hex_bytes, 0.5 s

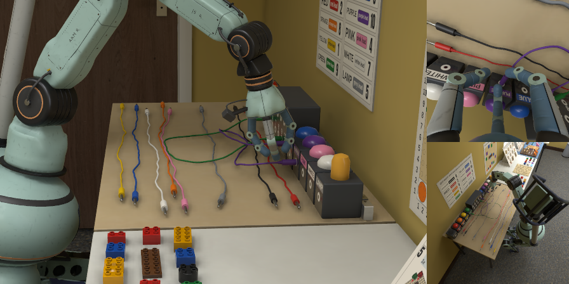R 144 479 1501, 26 97 2, 7 -4 100, 31, tips 0 -24 147, 20 12 147, -20 12 147. Base. Camera 1292, 0 29 96, 100 -1 0

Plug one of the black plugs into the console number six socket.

81E67D80784C8E5C5EC7E800800800800800800800800800800800800
